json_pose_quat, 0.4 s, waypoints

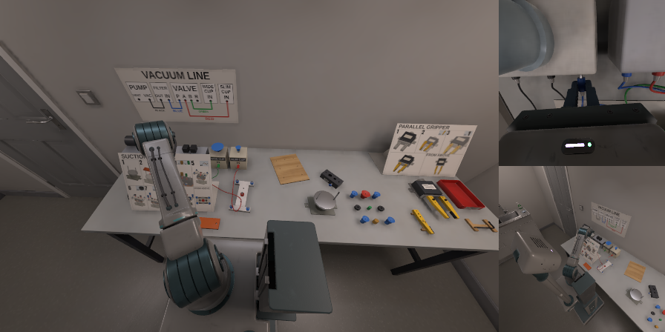R 457 -548 49, 17 -6 -98, -99 0 -17, 14. Base. Head -87 48. Camera -73 72 790, 3 -66 -75, -100 -5 0
{"arm": {"position": [0.457, -0.548, 0.049], "rotation": [0.039, -0.703, 0.705, -0.082], "gripper": 0.014}, "base": [0.000, 0.000, 0.000], "head": [-1.519, 0.845]}

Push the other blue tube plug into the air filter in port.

{"arm": {"position": [0.457, -0.554, 0.047], "rotation": [0.032, -0.704, 0.704, -0.091], "gripper": 0.000}, "head": [-1.518, 0.844]}
